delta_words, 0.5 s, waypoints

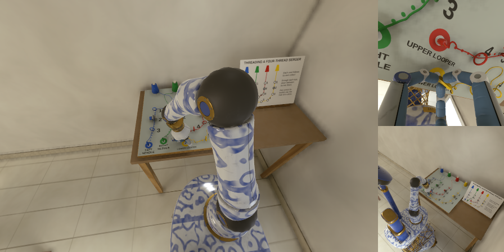R -19 625 401, 20 97 14, 97 -22 11, 11, tips 0 -13 132, 11 6 132, -12 6 132. Base. Head -6 51. Camera 1427, 0 78 62, 100 0 0

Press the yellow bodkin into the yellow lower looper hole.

R right 8 down 4 near 6 tipnear 4 ccw 9 tipright 11 close 2t500500499i498500499m502500499 B500500499 E501500
